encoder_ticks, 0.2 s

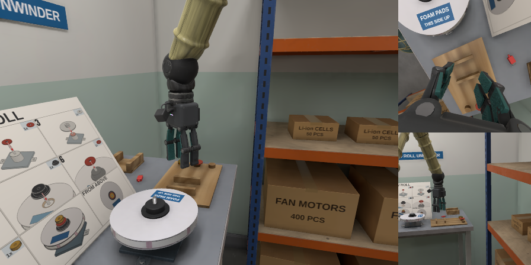R joints 140 -5 1 107 8 -33 96, 724 -174 105, 0 1 -100, 99 -15 0, 56. Torso joints 599. Base. Camera 275 220 347, 67 -69 -28, -72 -70 0
3640,1986,2056,3263,2137,1670,3139,56,599,0,0,2048

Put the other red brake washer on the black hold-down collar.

3613,1999,2018,3228,2161,1658,3193,56,601,0,0,2048
